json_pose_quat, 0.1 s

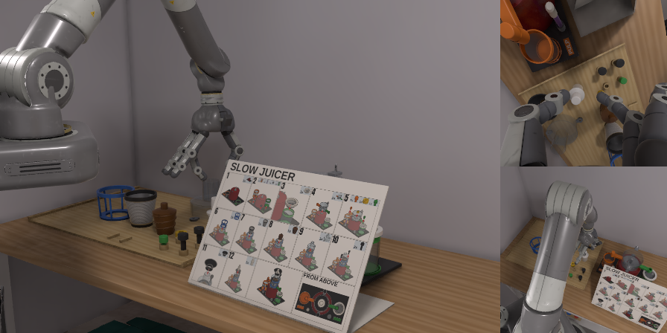R 491 317 199, -1 -11 -99, -99 -11 2, 48, tips 0 -37 175, 30 122 159, 0 34 178, -30 123 158. Base. Camera 63 -1300 595, 30 93 -22, 95 -31 -2
{"arm": {"position": [0.491, 0.317, 0.199], "rotation": [0.041, 0.743, -0.667, 0.033], "gripper": 0.048, "thumb": [0.000, -0.037, 0.175], "index": [0.030, 0.122, 0.159], "middle": [0.000, 0.034, 0.178], "ring": [-0.030, 0.123, 0.158]}, "base": [0.000, 0.000, 0.000]}

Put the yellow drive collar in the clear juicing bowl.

{"arm": {"position": [0.450, 0.345, 0.166], "rotation": [0.038, 0.766, -0.641, 0.024], "index": [0.030, 0.125, 0.157], "ring": [-0.030, 0.126, 0.157]}}
